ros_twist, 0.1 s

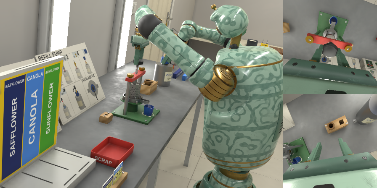R 516 -288 213, 42 -2 -91, -5 -100 0, 56. L 532 22 253, 0 0 -100, -16 99 0, 43. Base. Camera -173 1468 639, 40 -86 -32, -88 -46 15

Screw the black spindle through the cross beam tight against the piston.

right_twist: {linear: {x: 0.000, y: 0.000, z: 0.000}, angular: {x: 0.00, y: 0.00, z: 0.00}}
right_gripper: {position: 0.056}
left_twist: {linear: {x: 0.000, y: 0.000, z: 0.000}, angular: {x: -0.01, y: -0.01, z: -0.97}}
left_gripper: {position: 0.035}
cmd_vel: {linear: {x: 0.000, y: 0.000}, angular: {z: 0.00}}
